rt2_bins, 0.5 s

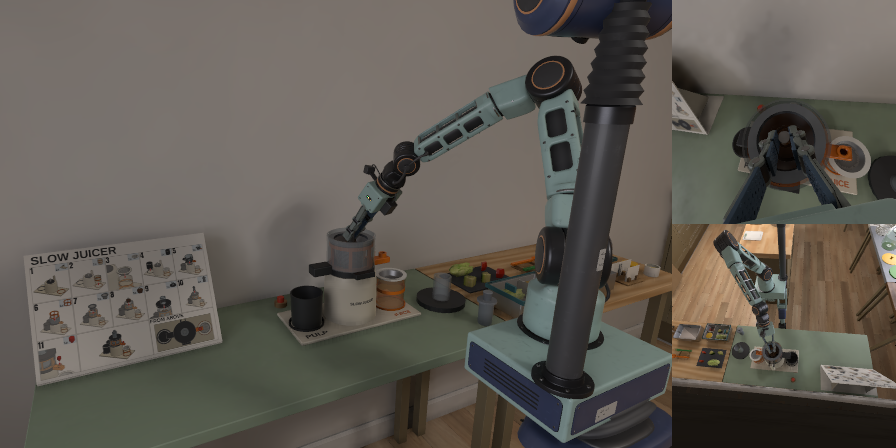R 608 126 1004, 55 21 -81, 36 -93 0, 19. Base. Camera -467 737 1401, 85 -44 -29, -46 -89 1

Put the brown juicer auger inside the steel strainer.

0 128 128 126 127 130 127 190 128 128 128
